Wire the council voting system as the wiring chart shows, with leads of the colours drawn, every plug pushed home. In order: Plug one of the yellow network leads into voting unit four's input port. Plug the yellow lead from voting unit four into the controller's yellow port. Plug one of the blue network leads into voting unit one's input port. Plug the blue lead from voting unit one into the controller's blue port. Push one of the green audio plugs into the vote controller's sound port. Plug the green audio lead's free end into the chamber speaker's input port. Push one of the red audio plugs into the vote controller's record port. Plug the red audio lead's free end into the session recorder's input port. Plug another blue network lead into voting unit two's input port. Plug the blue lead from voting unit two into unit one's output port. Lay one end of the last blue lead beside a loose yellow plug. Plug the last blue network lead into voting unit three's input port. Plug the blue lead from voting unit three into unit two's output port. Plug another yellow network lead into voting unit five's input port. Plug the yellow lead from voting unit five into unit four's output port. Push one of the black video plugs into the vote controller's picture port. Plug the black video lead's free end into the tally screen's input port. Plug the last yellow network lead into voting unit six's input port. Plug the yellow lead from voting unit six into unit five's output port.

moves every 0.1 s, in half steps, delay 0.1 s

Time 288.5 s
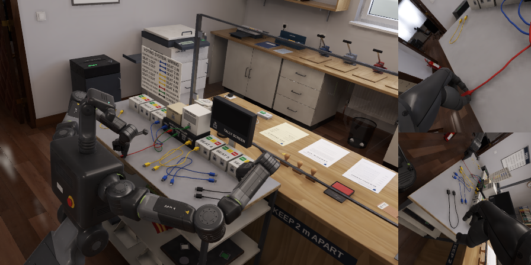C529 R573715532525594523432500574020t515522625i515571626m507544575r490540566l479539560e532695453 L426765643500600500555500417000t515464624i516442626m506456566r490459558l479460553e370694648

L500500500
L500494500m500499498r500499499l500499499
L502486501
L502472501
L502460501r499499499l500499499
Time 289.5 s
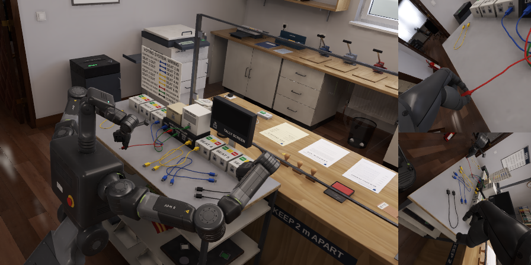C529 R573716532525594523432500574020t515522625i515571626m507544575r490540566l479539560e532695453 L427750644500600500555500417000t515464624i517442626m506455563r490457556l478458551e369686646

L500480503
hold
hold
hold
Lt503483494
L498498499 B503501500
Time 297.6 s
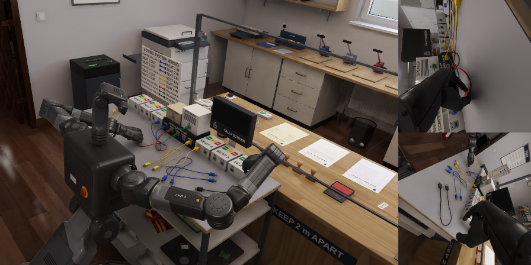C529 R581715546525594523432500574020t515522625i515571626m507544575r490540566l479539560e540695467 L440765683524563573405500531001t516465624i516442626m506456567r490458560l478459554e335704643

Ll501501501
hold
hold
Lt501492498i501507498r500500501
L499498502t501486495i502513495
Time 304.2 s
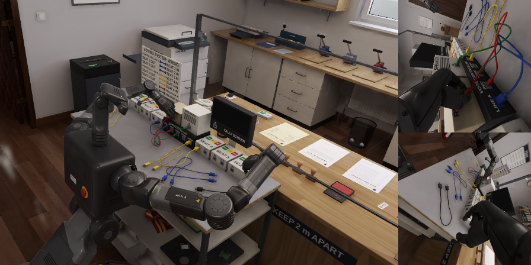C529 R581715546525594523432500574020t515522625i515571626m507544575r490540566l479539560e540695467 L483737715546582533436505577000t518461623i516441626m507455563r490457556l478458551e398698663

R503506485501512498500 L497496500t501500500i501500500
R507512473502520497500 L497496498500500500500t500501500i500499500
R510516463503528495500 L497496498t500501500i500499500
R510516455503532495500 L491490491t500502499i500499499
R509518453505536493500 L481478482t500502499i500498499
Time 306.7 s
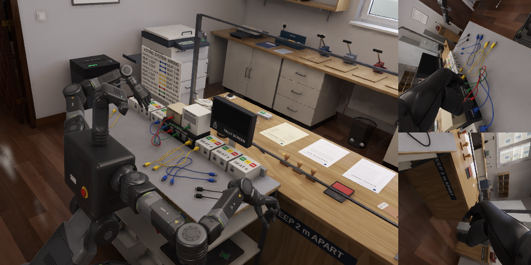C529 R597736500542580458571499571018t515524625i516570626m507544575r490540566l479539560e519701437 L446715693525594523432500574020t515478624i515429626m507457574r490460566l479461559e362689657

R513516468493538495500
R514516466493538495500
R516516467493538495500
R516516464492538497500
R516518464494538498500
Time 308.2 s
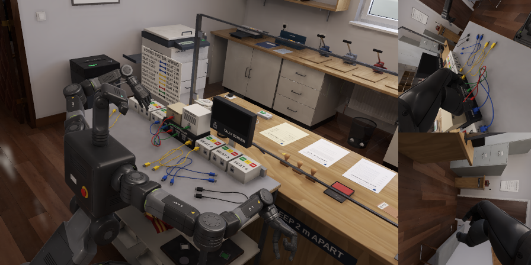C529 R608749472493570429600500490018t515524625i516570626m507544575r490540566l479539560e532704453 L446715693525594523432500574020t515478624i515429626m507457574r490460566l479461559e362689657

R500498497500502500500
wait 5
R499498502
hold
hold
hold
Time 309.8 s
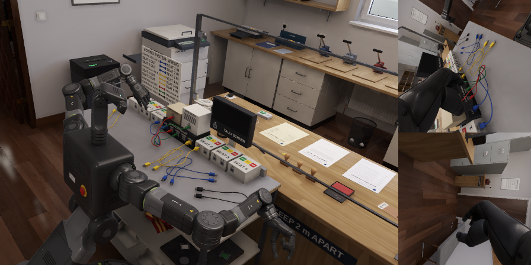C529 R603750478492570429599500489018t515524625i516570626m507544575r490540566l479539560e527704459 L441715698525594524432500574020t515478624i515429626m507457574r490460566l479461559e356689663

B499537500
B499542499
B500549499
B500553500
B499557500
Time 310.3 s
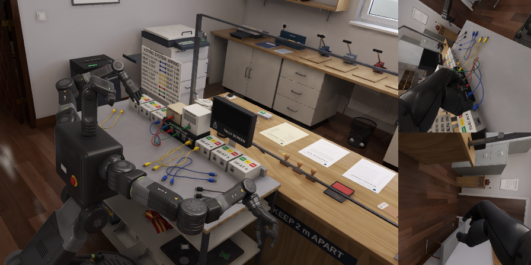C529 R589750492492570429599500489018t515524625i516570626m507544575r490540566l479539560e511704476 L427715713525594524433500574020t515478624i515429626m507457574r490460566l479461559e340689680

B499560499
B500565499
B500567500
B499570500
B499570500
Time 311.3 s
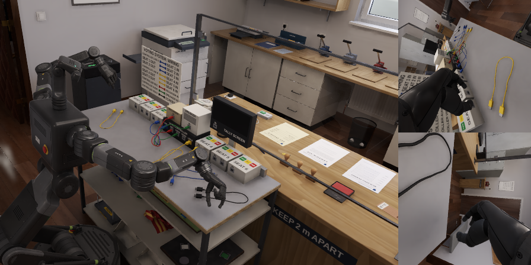C529 R539750544492570429599500489018t515524625i516570626m507544575r490540566l479539560e462704529 L379715766526594523433500574020t515478624i515429626m507457574r490460566l479461559e292689734

B499567499
B499566499
B500561500
B500557500
B499554499
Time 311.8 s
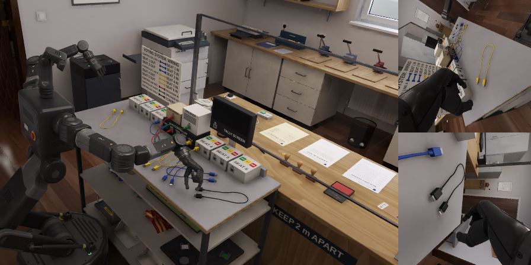C529 R516749570492569429599500489018t515524625i516570626m507544575r490540566l479539560e439704553 L355715791526594523433500574020t515478624i515429626m507457574r490460566l479461559e269689759

B499548499
B500544500
B500538500
B500532500
B500526500
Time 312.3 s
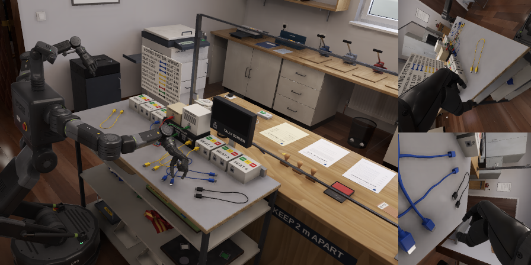C529 R498749588492569428599500489018t515524625i516570626m507544575r490540566l479539560e423704569 L339715810526594523433500574020t515478624i515429626m507457574r490460566l479461559e254689775

B500520500
B499513500
B499507500
hold
hold
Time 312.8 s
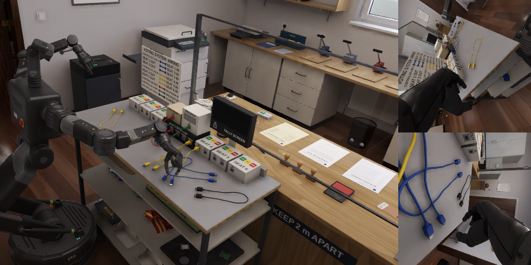C529 R494749593492569429599500489018t515524625i516570626m507544575r490540566l479539560e419704574 L334715815526594523433500574020t515478624i515429626m507457574r490460566l479461559e250689780

hold
hold
hold
R499506502
R499518502
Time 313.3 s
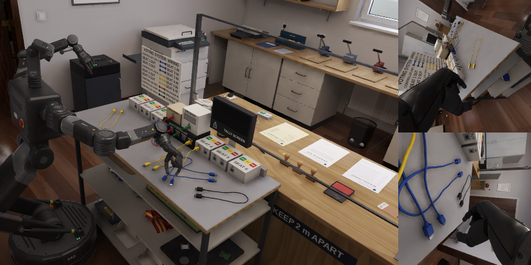C529 R495750592492570429599500489018t515524625i516570626m507544575r490540566l479539560e419704574 L335715814526594523433500574020t515478624i515429626m507457574r490460566l479461559e250689780

R499532504
R501540506500502500500
R500546507
R500548507
R500540507
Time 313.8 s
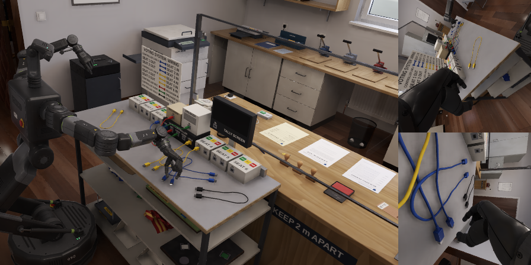C529 R495761594491570429599500488018t515524625i516570626m507544575r490540566l479539560e421706577 L335715814526594523433500574020t515478624i515429626m507457574r490460566l479461559e250689780

R500532507
R500518507
R500506510
hold
hold
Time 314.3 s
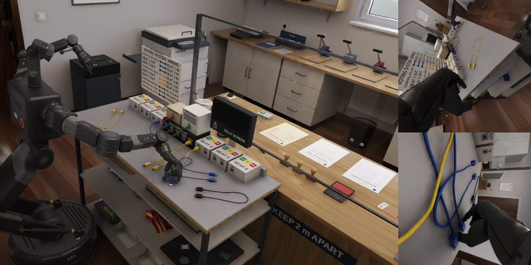C529 R495765596491570429599500488018t515524625i515570626m507544575r490540566l479539560e422708579 L335715814526594523433500574020t515478624i515429626m507457574r490460566l479461559e250689780

hold
Rt500504500i499496500
Rt500506500i500494500
Rt500506500i500493500
Rt500506500i500493500
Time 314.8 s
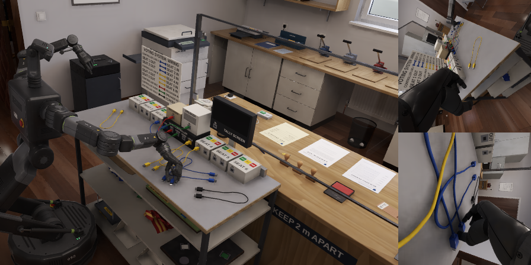C529 R495765596491570429599500488010t515529625i515564626m507544575r490540566l479539560e422708579 L335715814526594523433500574020t515478624i515429626m507457574r490460566l479461559e250689780

Rt500506500i500493500
Rt500506500i501493500
Rt501503499i501495499
Rt501509497i502489496m500500498r500500498l500500498
Rt501511496i502488495m500500497r500500497
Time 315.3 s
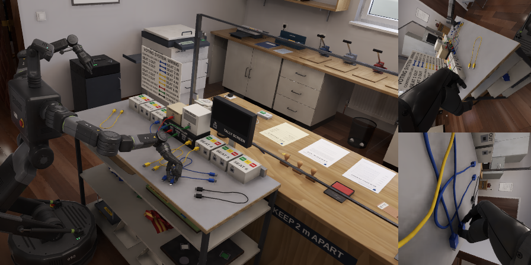C529 R495765596491570429599500488004t515532625i516559626m507544574r490540565l479539559e422708579 L335715814526594523433500574020t515478624i515429626m507457574r490460566l479461559e250689780

Rt501509497i501492497m500500497r500500497l501500497
Rm500500497r500500497
Rm500500497r500500497l501501497
Rm500500497r500500497
hold
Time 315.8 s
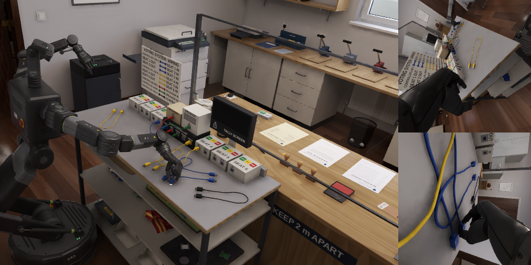C529 R495765596491570429599500488004t515533624i516559626m507544569r491540560l479540554e422708579 L335715814526594523433500574020t515478624i515429626m507457574r490460566l479461559e250689780

Rm500500497r500501497l500500498
hold
R499494502t501511497i502490497m500500497l500501498
R499486502i502489497m500500497r499501499
R499476504m500500497r499501499l500501499
R499464504i501489496m500501498
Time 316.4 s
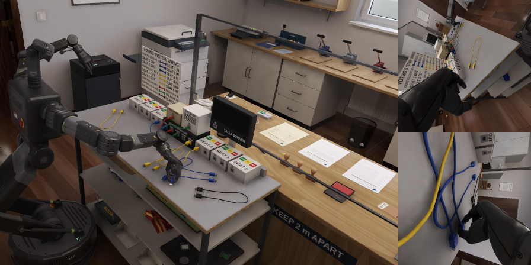C529 R495764596491570429599500488004t515533624i516559626m507544564r490541557l479541552e422707579 L335715814526594523433500574020t515478624i515429626m507457574r490460566l479461559e250689780

R500458507r500501499l500501499
R498458506
R498466506
R499476502
R499486502
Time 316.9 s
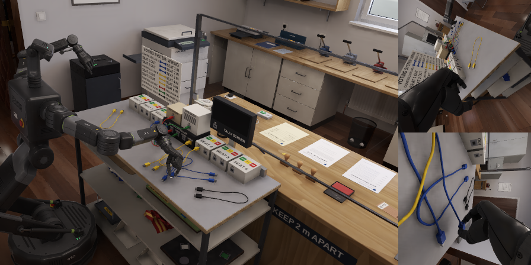C529 R495755598491570429599500488004t515533624i516559626m507545563r490542556l478542551e422706579 L335715814526594523433500574020t515478624i515429626m507457574r490460566l479461559e250689780

R500492500
hold
hold
hold
R502482501497496500500
R503464502494490501500
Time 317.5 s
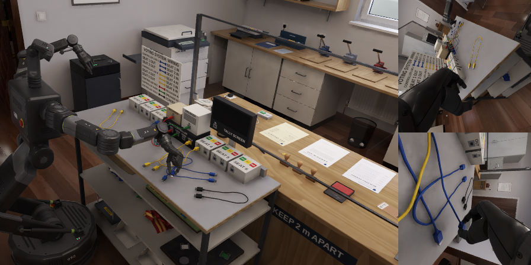C529 R496753598492569428599500489004t515533624i516559626m507545563r490542556l478542551e422706579 L335715814526594523433500574020t515478624i515429626m507457574r490460566l479461559e250689780

R508440503490484500500
R508424503487478501500
R509412504486472500500
R511408505484468498500
R511410505482466497500
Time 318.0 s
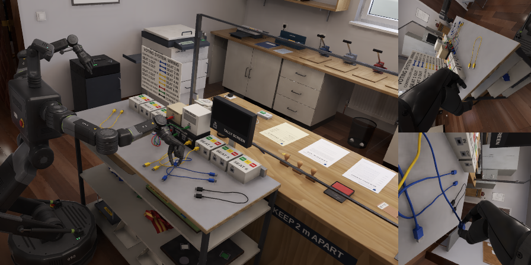C529 R499734599507561421600500509004t515533624i516559626m507545563r490542556l478542551e420703575 L335715814526594523433500574020t515478624i515429626m507457574r490460566l479461559e250689780

R510412503481466496500
R510414503482466494500
R509420501482466494500
R508422503483466493500
R509424501483468493500
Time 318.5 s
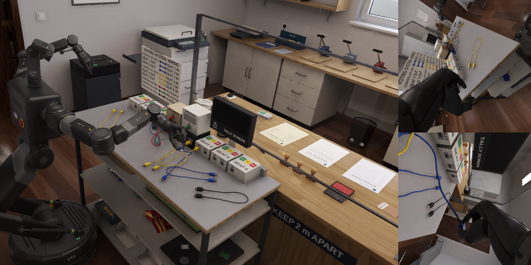C529 R503713600534547418592500539004t515533624i516559626m507545563r490542556l478542551e416701570 L335715814526594523433500574020t515478624i515429626m507457574r490460566l479461559e250689780

R509424501484468491500
R509426501484466491500
R507426505485466490500
R507426505485466490500t502512496i502488496r500501499
R507428507487466488500i502490497
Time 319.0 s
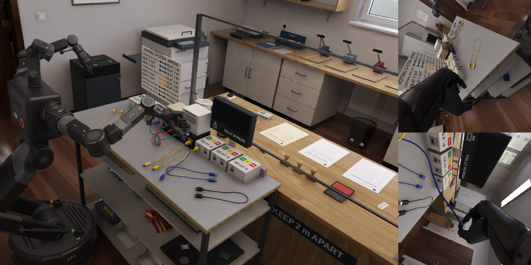C529 R506695601558534426579500561004t515533624i516559626m507545563r490542556l478542551e412700565 L335715814526594523433500574020t515478624i515429626m507457574r490460566l479461559e250689780

R509428509488466486500i502488496
R508430513489468487500t501511497i502489496
R508428513489466487500t501512497i502488496
R507430517490466486500t501511497i502489496
R508430520490466483500t501513496i502487496
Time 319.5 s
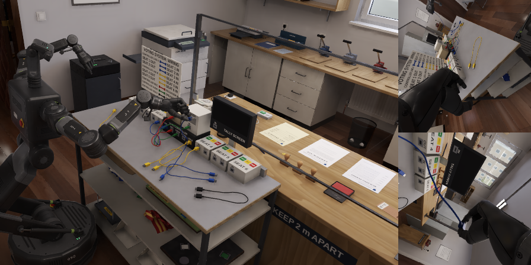C529 R509675605582517446555500583004t515533624i516559626m507545563r490543556l478542551e409700562 L335715814526594523433500574020t515478624i515429626m507457574r490460566l479461559e250689780

R509430526492466484500t501511497i501489497
R509430526493466483500
R508432530493466483500i501489496
R510432531493466483500
R510430537496466482500
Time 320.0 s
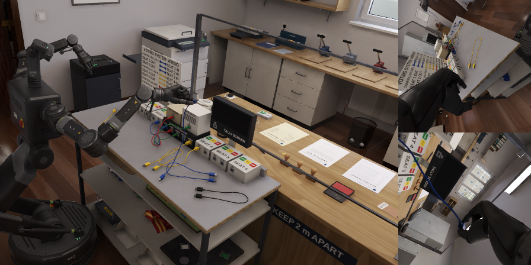C529 R512659612595503469531500595004t515533624i516559626m507545563r490543556l478542551e411698564 L335715814526594523433500574020t515478624i515429626m507457574r490460566l479461559e250689780

R511430540496466482500e518480523 Le501500498
R510428541497466480500e520476527
R509424543498466482500e523472533
R511424547500466483500e529470545
R511422547501468481500
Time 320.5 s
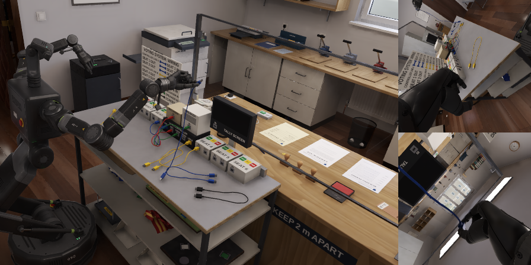C529 R515641624599488498502500600004t515533624i516559626m507545563r490543556l478542551e417692572 L335715814526594523433500574020t515478624i515429626m507457574r490460566l479461559e250689780

R510432541500474483500
R506446533501480488500
R503464520500488493500
R500478510501494496500
hold
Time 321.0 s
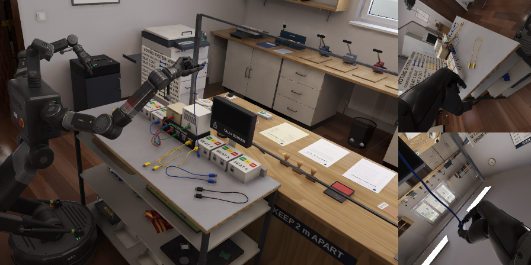C529 R518627633596477516484500599004t515533624i516559626m507545563r490543556l478542551e422687582 L335715814526594523433500574020t515478624i515429626m507457574r490460566l479461559e250689780

hold
hold
hold
hold
hold
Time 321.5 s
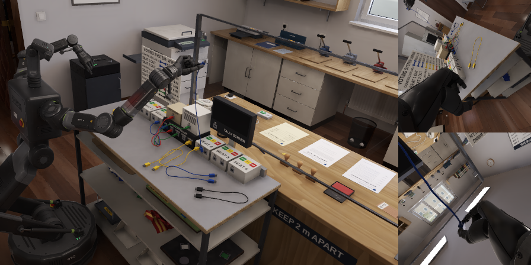C529 R518626633596477516483500599004t515533624i516559626m507545563r490543556l478542551e423687582 L335715814526594523433500574020t515478624i515429626m507457574r490460566l479461559e250689780

hold
hold
hold
hold
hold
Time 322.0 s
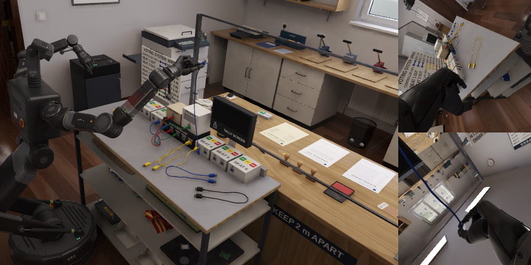C529 R518626633596477516483500599004t515533624i516559626m507545563r490543556l478542551e423687582 L335715814526594523433500574020t515478624i515429626m507457574r490460566l479461559e250689780

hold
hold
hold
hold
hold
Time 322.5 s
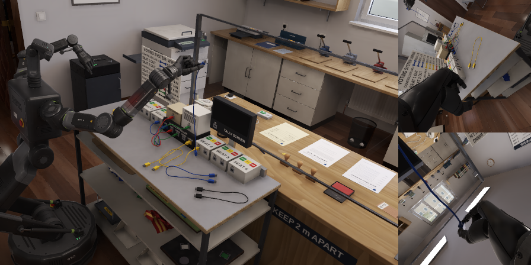C529 R518626633596477516483500599004t515533624i516559626m507545563r490543556l478542551e423687582 L335715814526594523433500574020t515478624i515429626m507457574r490460566l479461559e250689780

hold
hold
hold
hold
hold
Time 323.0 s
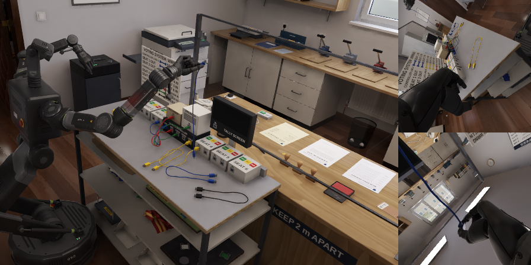C529 R518626633596477516483500599004t515533624i516559626m507545563r490543556l478542551e423687582 L335715814526594523433500574020t515478624i515429626m507457574r490460566l479461559e250689780

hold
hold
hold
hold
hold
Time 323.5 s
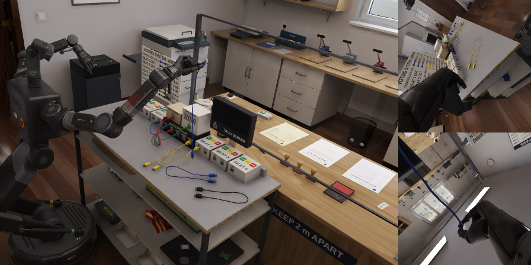C529 R518626633596477516483500599004t515533624i516559626m507545563r490543556l478542551e423687582 L335715814526594523433500574020t515478624i515429626m507457574r490460566l479461559e250689780

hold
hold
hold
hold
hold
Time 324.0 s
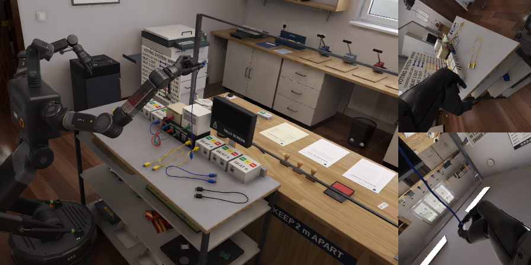C529 R518626633596477516483500599004t515533624i516559626m507545563r490543556l478542551e423687582 L335715814526594523433500574020t515478624i515429626m507457574r490460566l479461559e250689780

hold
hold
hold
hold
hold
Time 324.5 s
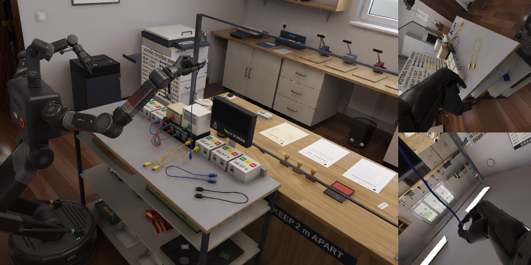C529 R518626633596477516483500599004t515533624i516559626m507545563r490543556l478542551e423687582 L335715814526594523433500574020t515478624i515429626m507457574r490460566l479461559e250689780

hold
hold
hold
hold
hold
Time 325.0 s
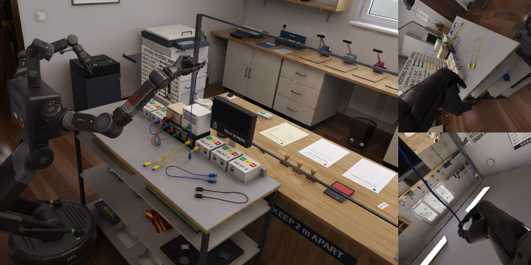C529 R518626633596477516483500599004t515533624i516559626m507545563r490543556l478542551e423687582 L335715814526594523433500574020t515478624i515429626m507457574r490460566l479461559e250689780

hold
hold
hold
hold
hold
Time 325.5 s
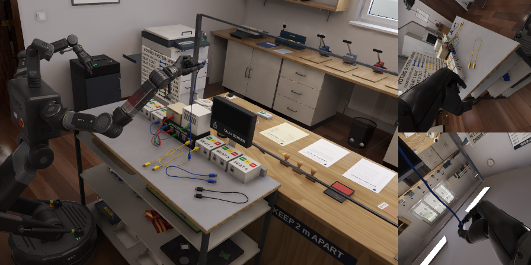C529 R518626633596477516483500599004t515533624i516559626m507545563r490543556l478542551e423687582 L335715814526594523433500574020t515478624i515429626m507457574r490460566l479461559e250689780

R495498497500498500500t500511497
R487498493500494500500
R478498487500488500500
R465496480500480500500
R456494476501474498500
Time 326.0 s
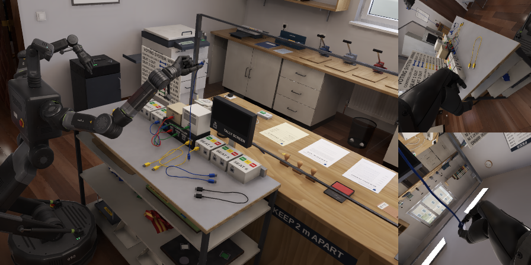C529 R515627632595477521478500598004t515533624i516559626m507545563r490543556l478542551e422688580 L335715814526594523433500574020t515478624i515429626m507457574r490460566l479461559e250689780

R444494475501468498500t501512496i502488496
R440496474501464498500t501514495i502486495
R436496476501462498500t502517495i503483494
R438496480501460498500t502519494i504481493
R439496489500460497500t502521493i504479492
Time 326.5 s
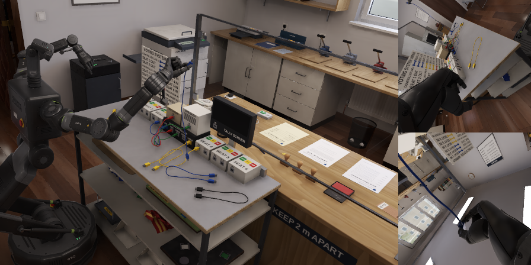C529 R500626627584475548451499587004t515533624i516559626m507545563r490543556l478542551e420690576 L335715814526594523433500574020t515478624i515429626m507457574r490460566l479461559e250689780

R445498495500460497500t503523491i503477490
R448498500501460498500
R449498506500460500500e504488515
R449498513500462500500t506522492e503488512
R444498519500460500500e507492517
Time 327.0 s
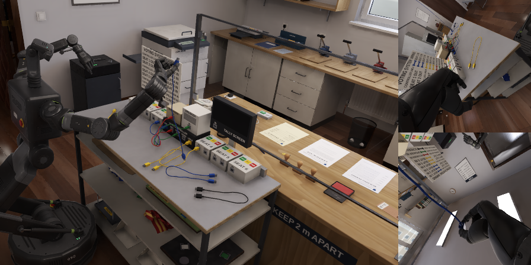C529 R486626627563474573424500565003t513534624i516559626m507545563r490543556l478542551e421688578 L335715814526594523433500574020t515478624i515429626m507457574r490460566l479461559e250690780

R441500527500460500500t505519493i504481492e515498523
R440502533500460500500t504522492i504479491e517508527
R440502539500462500500t503523491i503478490e521514532
R439504540500460500500e520516534
R441506544500460500500t504523491e523518541
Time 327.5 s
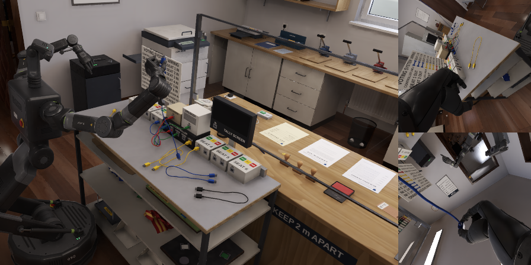C529 R470627635535473590407500536003t514534624i518558626m507545563r490543556l478542551e425690585 L335715814526594523433500574020t515478624i515429626m507457574r490460566l479461559e250690780

R443506548500462500500e522518548 Le498496499
R446512555497466500500t505520493i503480492e521528550
R449518562494470501500t504513496i502486495m500500499e520532551
R454536571492476501500t503510497i502490497e520546554
R460546577490480500500e515550548
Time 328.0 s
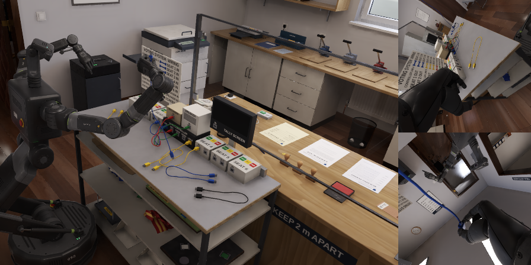C529 R455632651505477597400499505004t517533625i516559626m507545562r490543556l478542551e430698597 L335715814526594523433500574020t515478624i515429626m507457574r490460566l479461559e250689780

R466554579490484500500t500511497
R464554578491486499500e507546535
R461554578488492499500e504548535
R459552579486500500500
R457550577484502501500
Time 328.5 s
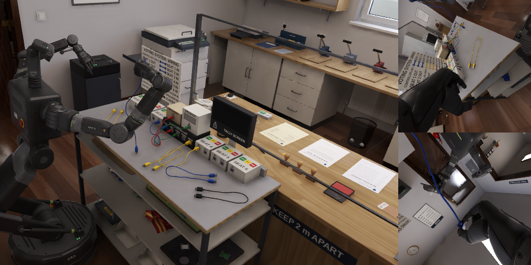C529 R446645670496485599400499496004t516533625i516559626m507545562r490543556l478542551e432710606 L335715814526594523433500574020t515478624i515429626m507457574r490460566l479461559e250689780

R455552576484504501500t501512496i501488496
R456552575486504500500t501514495i502486495
R458554573486504500500t502517494i503484494e497524508
R459558574483502500500t501514496i502486495e497520508
R459562571483504500500t501516495i502483494e497520508
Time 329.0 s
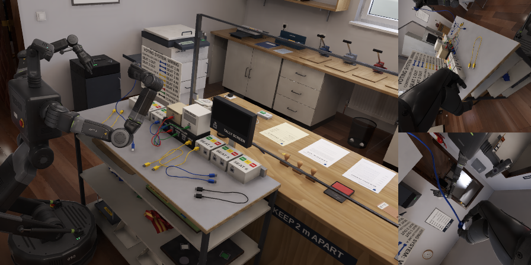C529 R435661692500500600400499500004t516534624i516559626m507545562r490543556l478542551e431717608 L335715814526594523433500574020t515478624i515429626m507457574r490460566l479461559e250689780

R460566570482510502500t502518494i503481493e496522502
R459566564480516503500t502521492i504479491e496518495
R460570560479518505500t502523491i504477490e496514492
R461572558479520505500e496510495
R464574558479520505500e497506498
